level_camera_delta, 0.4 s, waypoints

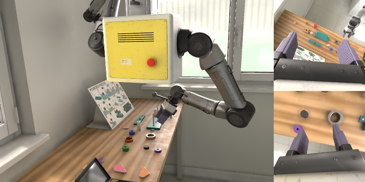R 105 483 1255, -59 81 -3, -4 0 100, 58. L -143 5 1609, 82 57 2, 2 0 -100, 94. Base. Camera 620, -1 25 97, 100 4 0

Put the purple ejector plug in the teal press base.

R469583392500489500500 L500500500 B500500500
